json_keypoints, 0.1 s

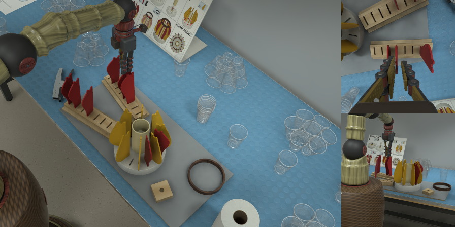R 634 298 1059, 0 -1 -100, -16 99 -1, 14. Base. Camera 293 -598 2096, 32 49 -81, 90 -44 9
{"arm": {"points": [634.4, 298.9, 1179.3, 637.1, 281.2, 1059.4, 631.6, 314.7, 1059.1]}, "base": [0.0, 0.0, 0.000]}

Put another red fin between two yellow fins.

{"arm": {"points": [633.4, 301.8, 1174.3, 636.2, 284.2, 1054.4, 630.6, 317.7, 1054.2]}}
